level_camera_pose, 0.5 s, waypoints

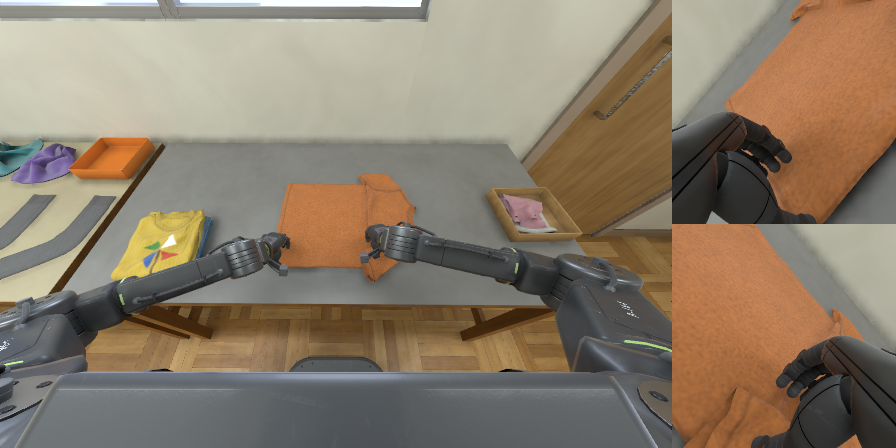R 108 581 328, 0 100 0, -21 0 98, 45, tips 13 10 105, 18 68 105, 3 68 105, -11 69 102, -23 70 92. L -157 590 309, 1 100 4, -21 4 -98, 47, tips 12 -9 104, 18 -69 105, 3 -69 105, -11 -70 102, -23 -71 92. Base. Head 0 54. Camera 1402, 0 82 58, 100 0 0
R527645332500600500479500598045t500500500i500500500m500500500r500500500l500500500 L461647327501600504479504402047t500500500i500500500m500500500r500500500l500500500 B500500500 E500500

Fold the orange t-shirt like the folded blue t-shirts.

R526651332501600500477500597045 L460652326501600504479504402046i500501500m500502500
